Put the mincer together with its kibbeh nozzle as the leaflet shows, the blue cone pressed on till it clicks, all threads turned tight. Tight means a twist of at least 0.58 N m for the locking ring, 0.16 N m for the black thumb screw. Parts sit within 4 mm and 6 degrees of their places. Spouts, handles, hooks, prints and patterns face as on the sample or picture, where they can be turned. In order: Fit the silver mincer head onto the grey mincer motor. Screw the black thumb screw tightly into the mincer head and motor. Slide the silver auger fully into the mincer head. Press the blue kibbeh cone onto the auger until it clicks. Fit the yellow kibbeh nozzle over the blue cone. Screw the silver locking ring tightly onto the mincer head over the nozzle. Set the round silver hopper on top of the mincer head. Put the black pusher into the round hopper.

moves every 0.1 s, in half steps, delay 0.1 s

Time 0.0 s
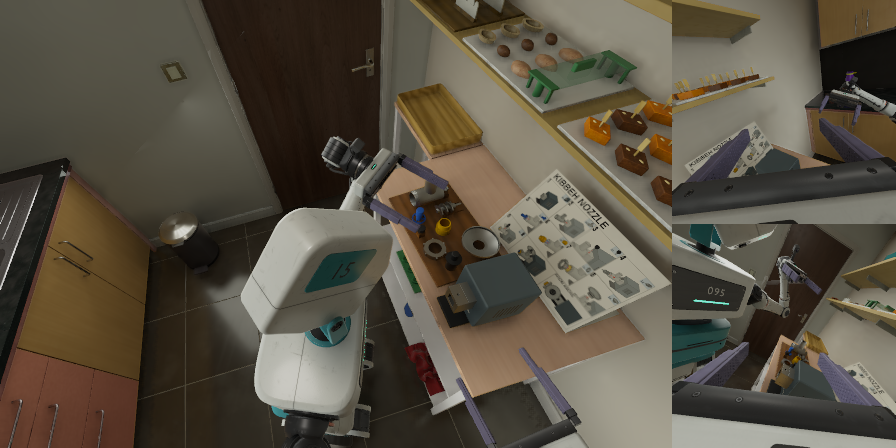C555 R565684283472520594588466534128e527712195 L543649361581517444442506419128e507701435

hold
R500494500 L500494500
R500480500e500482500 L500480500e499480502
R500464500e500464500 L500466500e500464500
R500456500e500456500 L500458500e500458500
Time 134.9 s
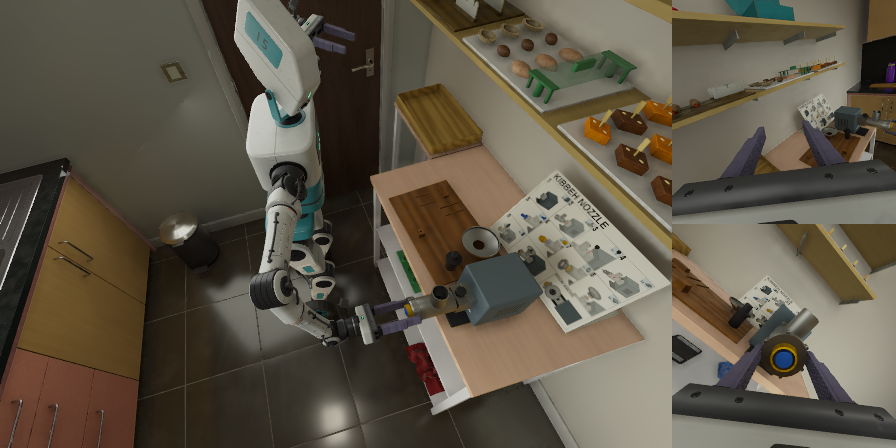C555 R540741333597497523519450415079e447673324 L499638532590517459458506410069e453690597

R510500505522500504500
R508500503506500500500
hold
hold
R508500503500500500516
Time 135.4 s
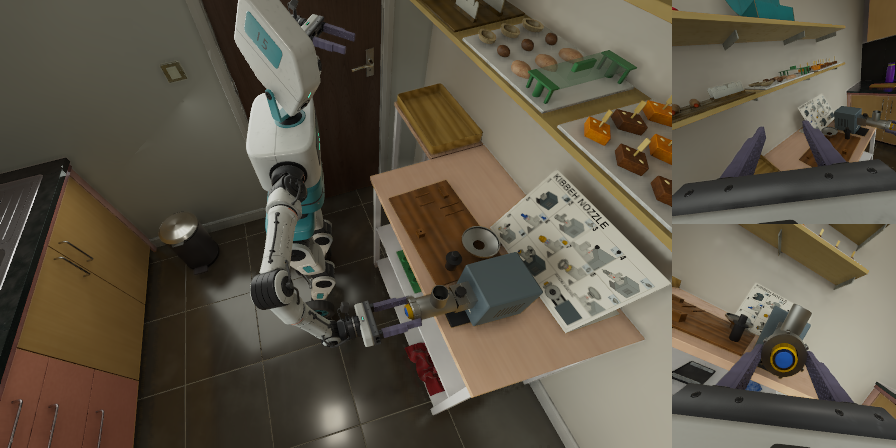C555 R540741333597497523521467408079e448673324 L499638532590517459458506410069e453690597

R510500505497500500500
R508500503496500498500
R508500503489500496500
R500500500453502488500
R499498498416504480500
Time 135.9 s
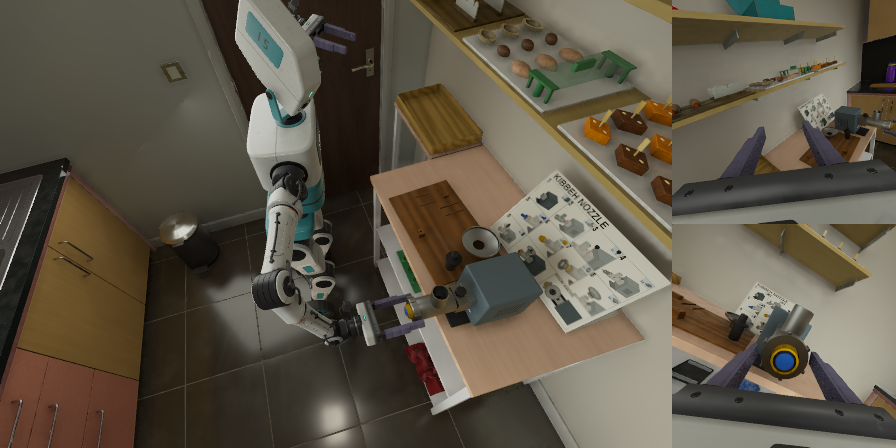C555 R541741334597497524521463410095e448674324 L500638532590517459458506410069e453690597

R499498498402504476500
R500500500400504476500
R500500500400504476500
R498500501400504476500
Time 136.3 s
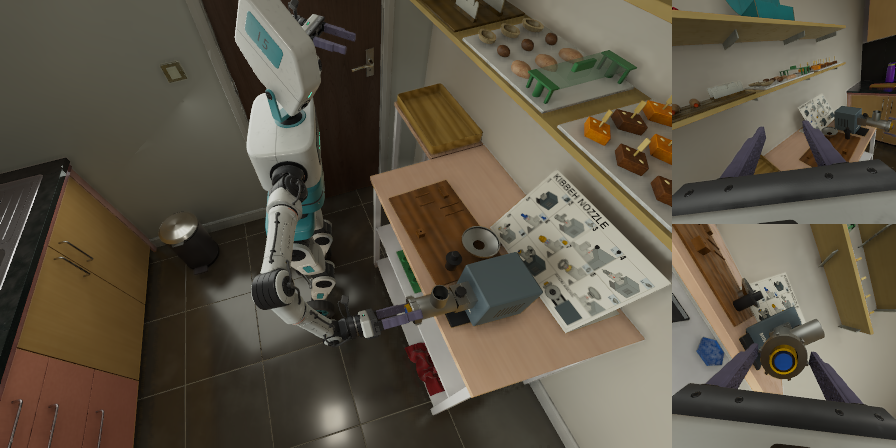C555 R541741334597496523507411455095e448673324 L499638532590517459458506410069e453690597

R500500500400504476500
R500500500398504478500
R500500500397504476500e494502500
R500500500398502475500
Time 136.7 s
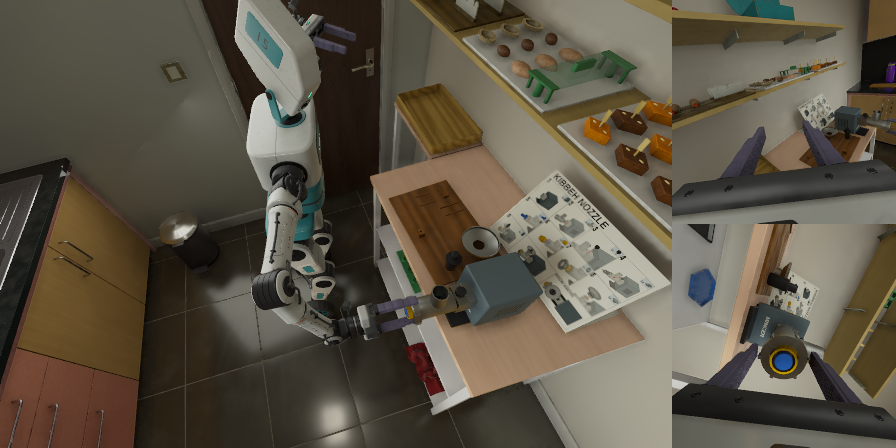C555 R541741334597496523490405529095e448673324 L499638532590517459458506410069e453690597

R500500500400502476500
R500500500400504476500
R500500500400504476500
R500500500400504476500
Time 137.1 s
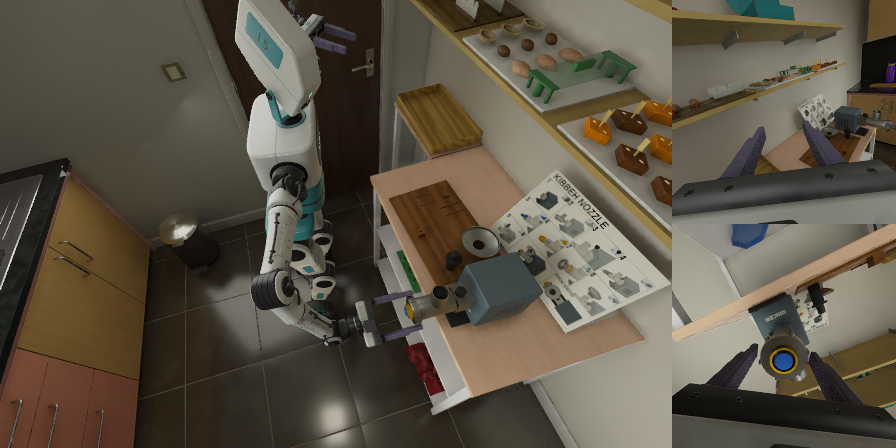C555 R541741334597496523477464590095e448674324 L499638532590517459458506410069e452690598

R500500500398504475500
R500500500398504475500
R500500500400504476500e492500499
R500500500400504476500
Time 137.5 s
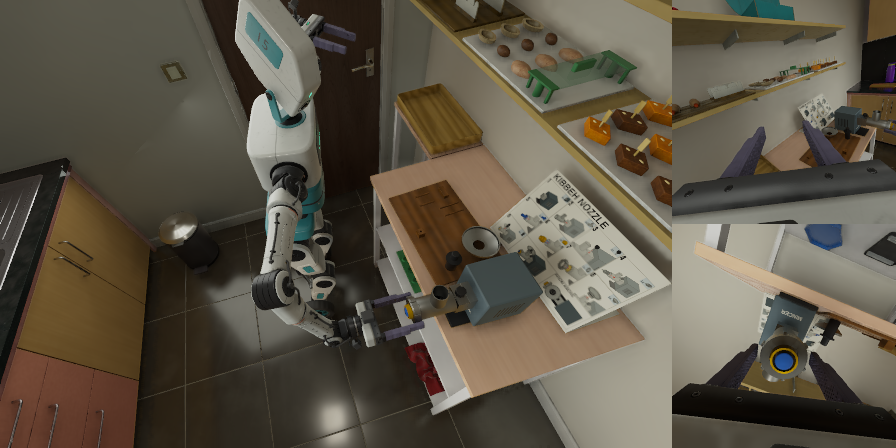C555 R541741334597496524480541589095e447674324 L499638532590517459458506410069e452690598

R500500500398504475500
R500502500398504478500
R500502500400504476500
R500500500400504476500
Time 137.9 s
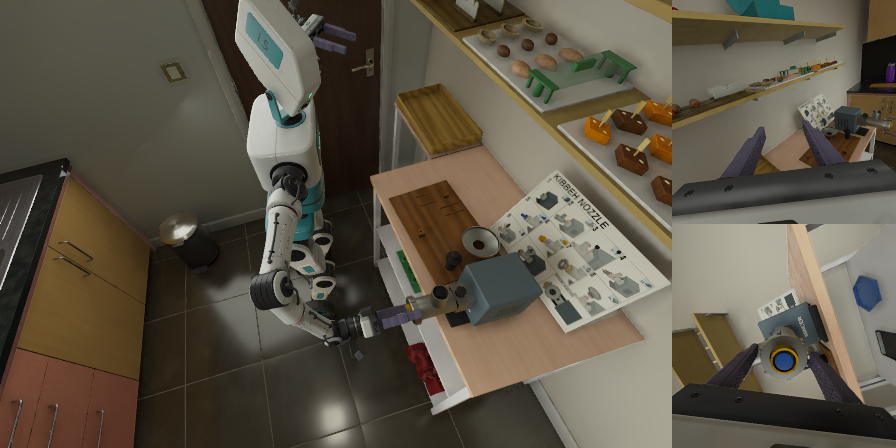C555 R541741334597497524493590543095e447674324 L499638532590517459458506410069e452690598

R500500500398504475500
R500500500398504475500
R500500500400504476500
R500500500407504478460
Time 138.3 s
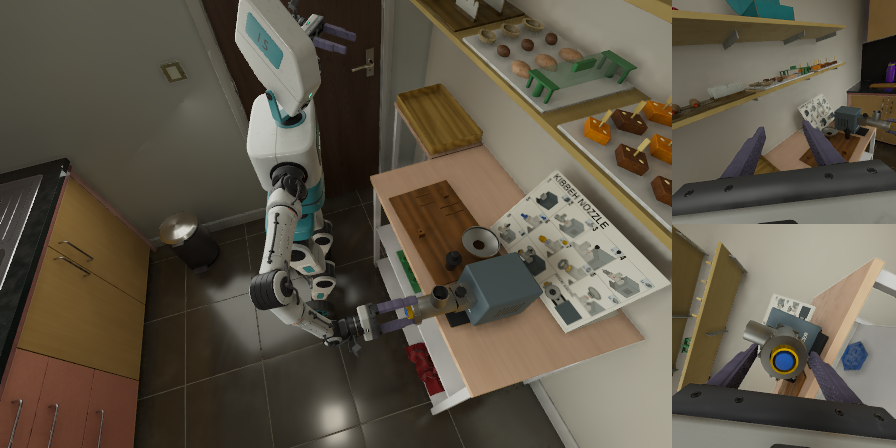C555 R541741334597497523513590459095e447674324 L499638532590517459458506410069e452690598

R500500500439502485460e492500499
R500500500473500494460
R500500500492500499460
R500500500503500500490
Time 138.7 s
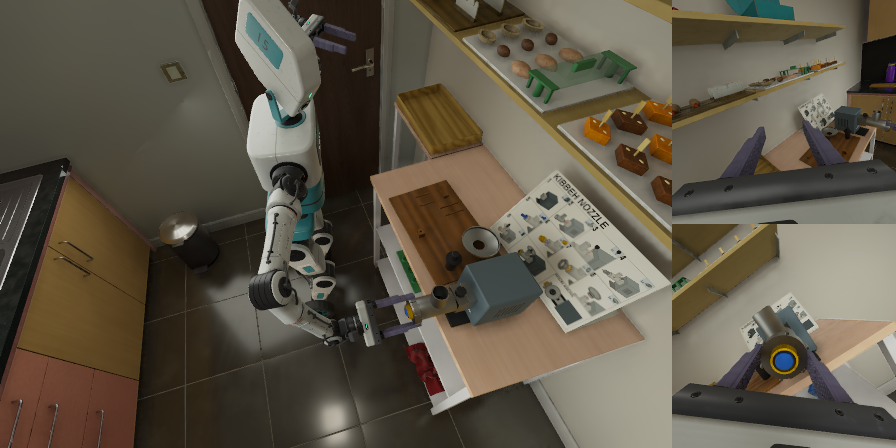C555 R541741334597497523519567429079e446674324 L499638532590517459458506410069e452690598

R500500500540498510490
R500500500581496520490
R500500500600496524500
R500500500603496524500
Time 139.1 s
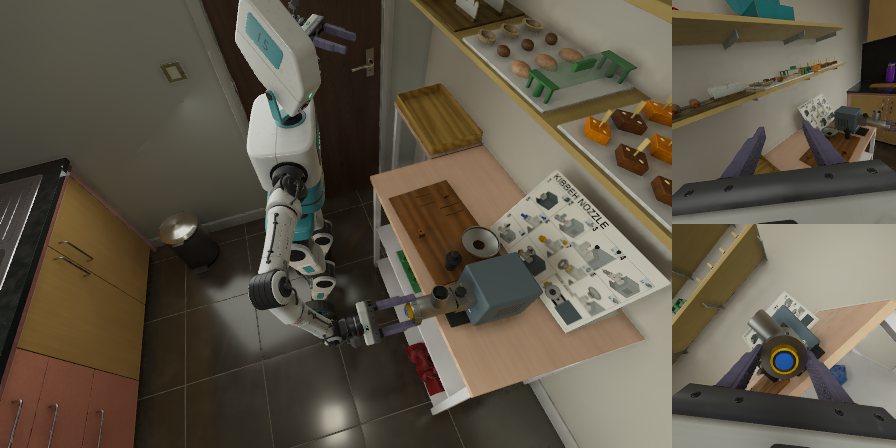C555 R541741334597497524513591461079e446674324 L499638532590517459458506410069e452690598

R500500500603496524500
R500500500603496524500
R500500500605496525500
R500500500605496525500
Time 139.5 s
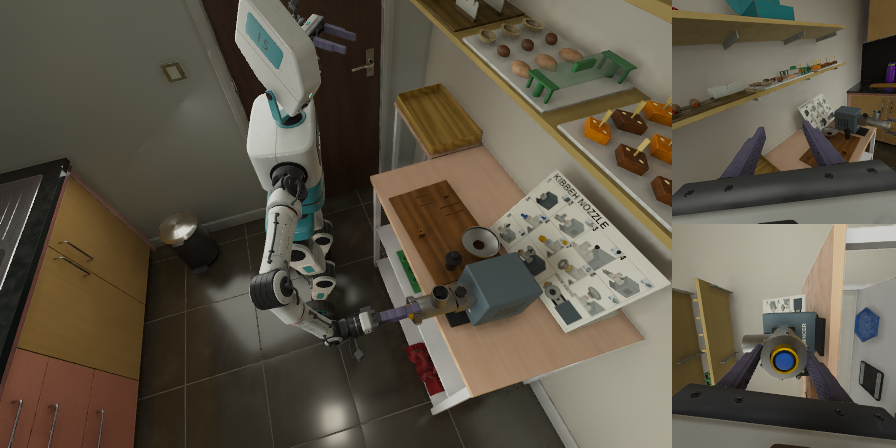C555 R541741334597497524494593537079e447674324 L499638532590517459458506410069e452690598

R500500500603498524500
R500502500603498524500
R500502500603496524500
R500502500603496524500e499506498
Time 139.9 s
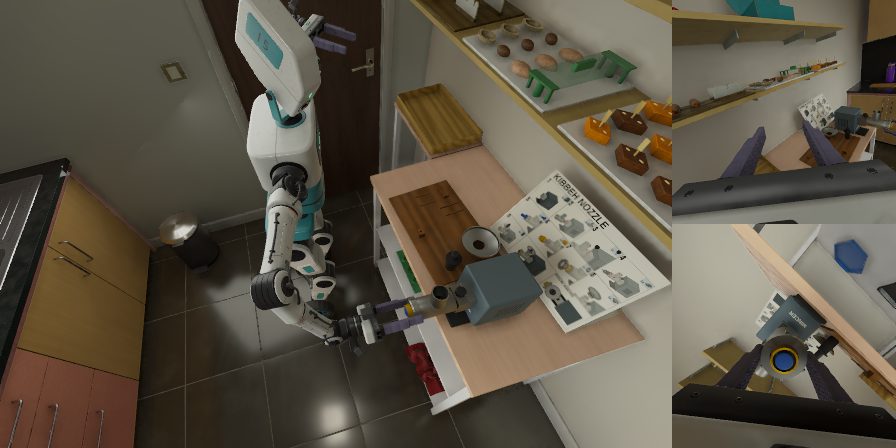C555 R541741334597496524481547586079e448674324 L499638532590517459458506410069e452690598

R500502500605496525500
R500502500605496525500
R500502500603496527500
R500502500602496525500
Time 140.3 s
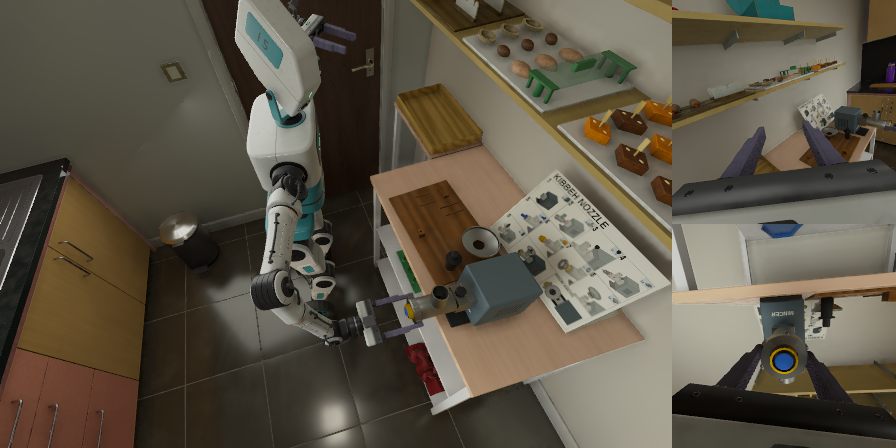C555 R541741334597496523477459588079e448674324 L499638532590517459458506410069e452690597

R500502500603496524500
R498502501605496525500
R498500501605496525500
R498500501603496524500
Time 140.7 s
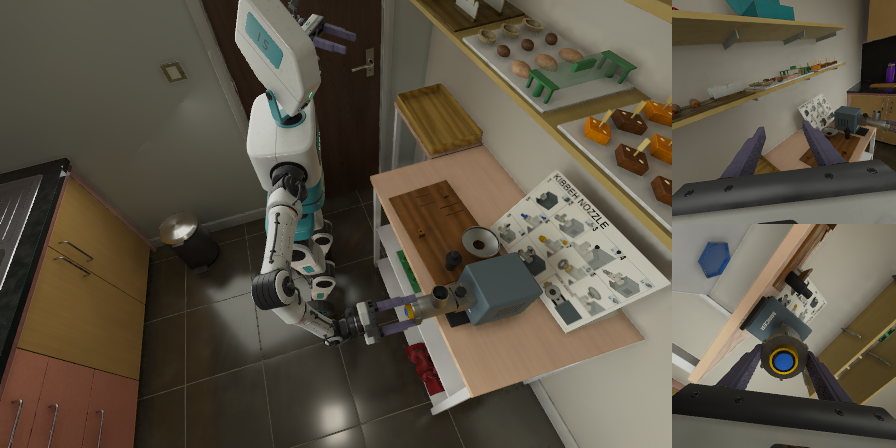C555 R541741334597496523487410541079e448674324 L499638532590517459458506410069e452690598

R498500501602496525500
R498500501603496524500
R498500501603496524500e494500500
R500500500603496524500
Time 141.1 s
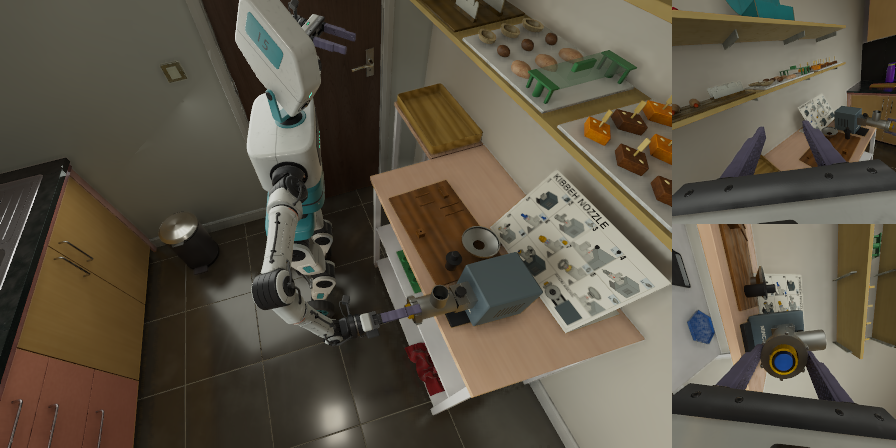C555 R541741334597497522505407465079e448673324 L499638532590517459458506410069e452690598

R500500500603496524500
R500500500596496522500
R500498500560496514500
R500498500522498504500
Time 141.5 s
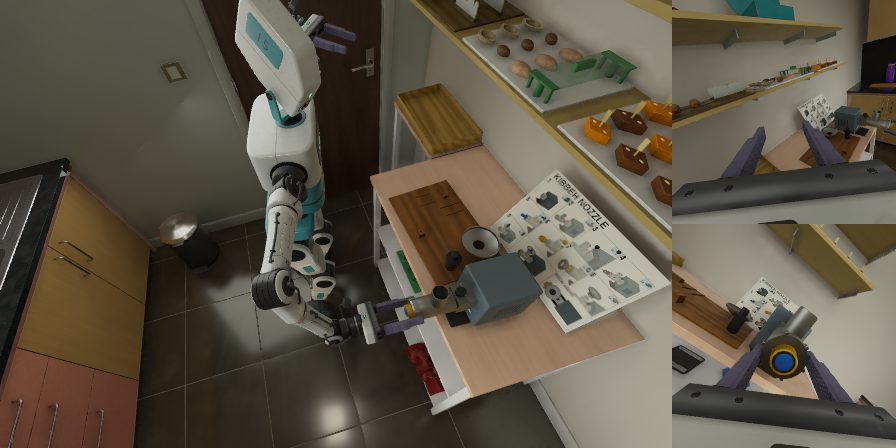C555 R541741334597497523519459411079e448673324 L499638532590517459458506410069e452690598

hold
hold
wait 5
R498498501497500500516
R498498501496500498500
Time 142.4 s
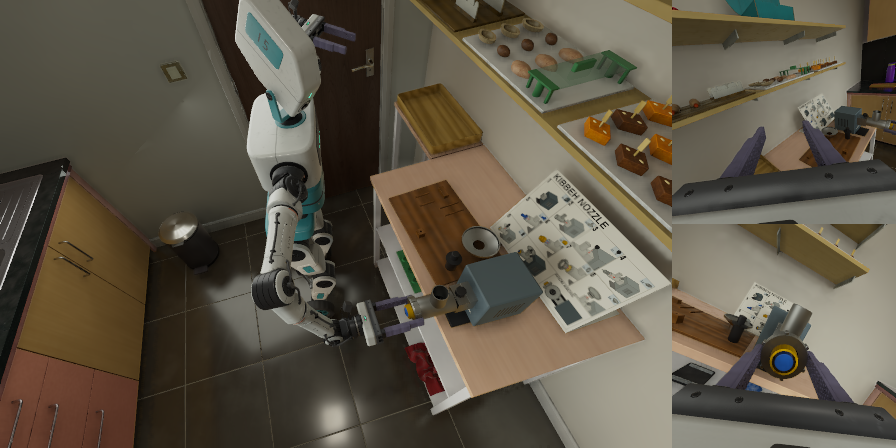C555 R541741334597497523521468408079e448673324 L499638532590517459458506410069e452690598

R500498500495500497500
R500498500486500496500
R500500500454502490500
R500500500418502482500
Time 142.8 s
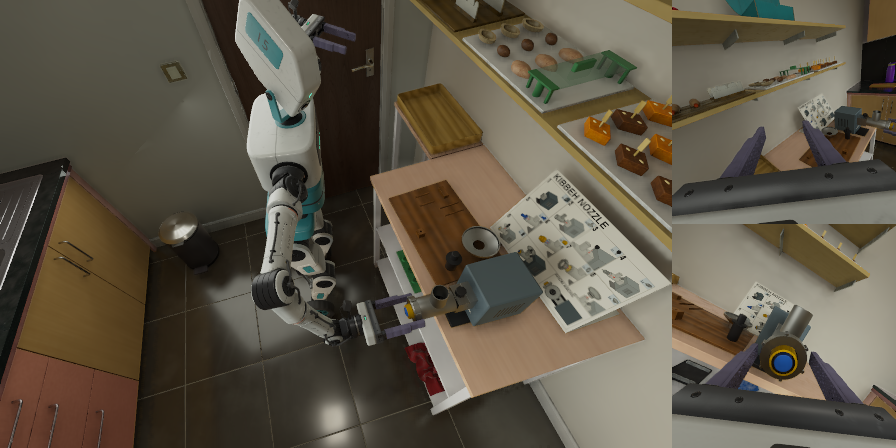C555 R541741334597497523520462410095e448673324 L499638532590517459458506410069e452690598

R500500500402502476500
R500500500400504476500
R498502501400504476500
R500500500398504475500
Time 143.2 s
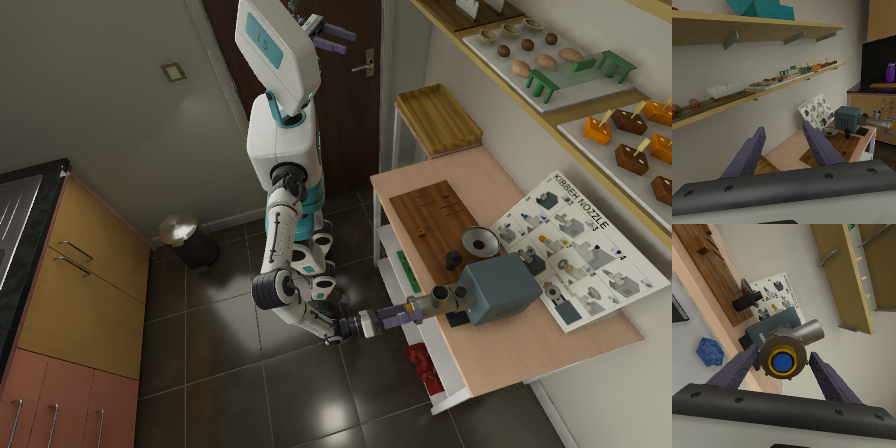C555 R541741334597496523508411454095e448673324 L499638532590517459458506410069e452690598

R500500500397504476500e496506498
R500500500398504478500
R500500500400504476500
R498502501400504476500
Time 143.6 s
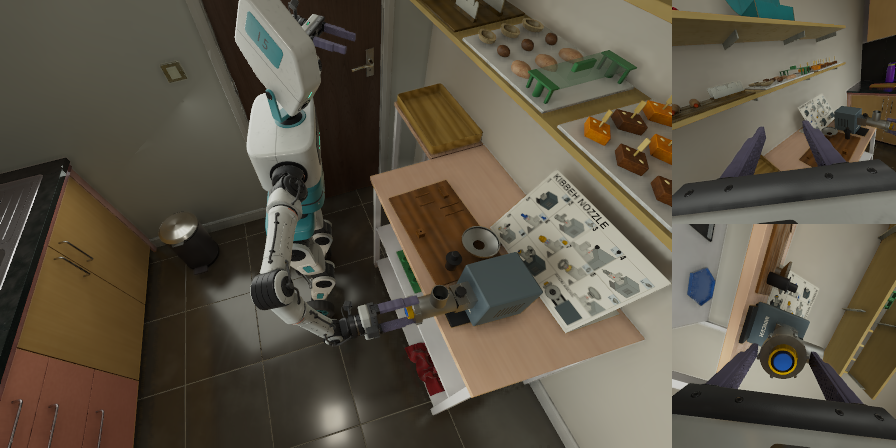C555 R541741334597496523487408538095e448674324 L499638532590517459458506410069e453690597

R500502500400504476500
R499500498398504478500
R500500500398504478500
R500500500400502476500
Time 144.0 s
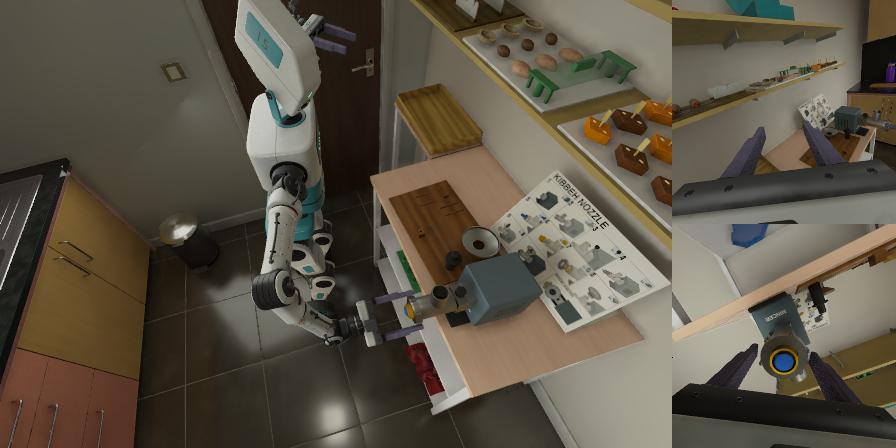C555 R541741334597496523478455587095e448674324 L499638532590517459458506410069e453690597

R500500500400502476500
R500500500398504475500e492502499
R500498500398504475500
R500498500400504476500
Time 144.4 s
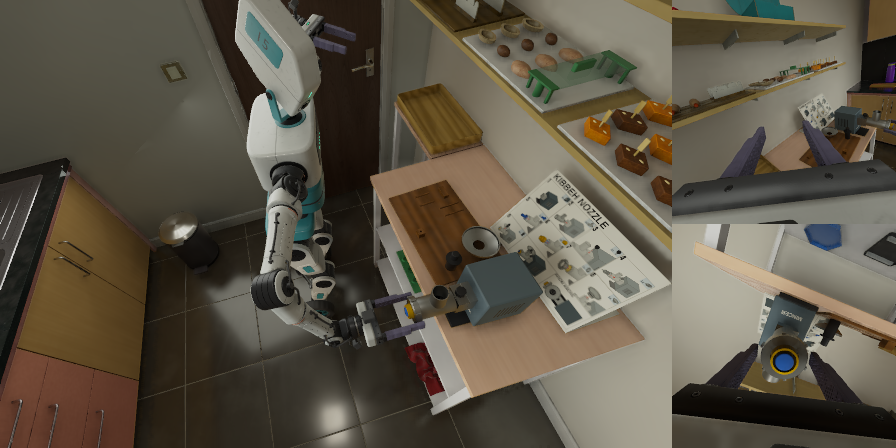C555 R541741334597496524480541589095e447674324 L499638532590517459458506410069e452690598

R500500500400504476500
R500502500398504475500
R500500500398504475500
R500500500400504476500
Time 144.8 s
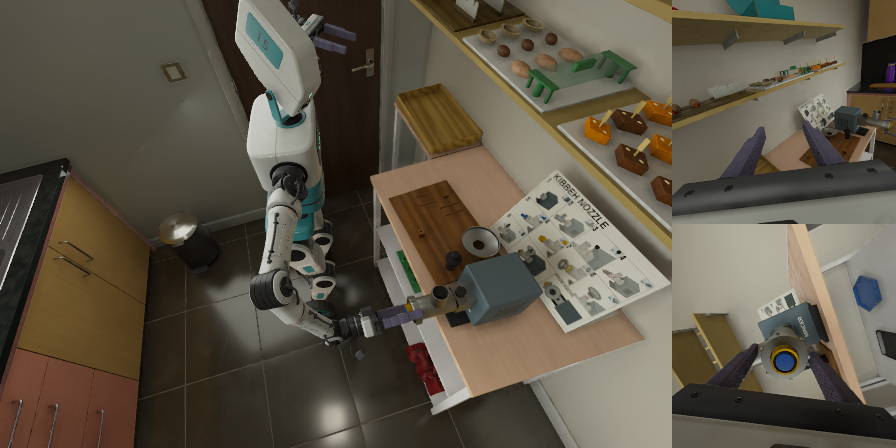C555 R541741334597496524495594534095e447674324 L499638532590517459458506410069e452690598

R500500500400504476500
R500500500400504476500
R500500500400504476500
R500500500405504477460
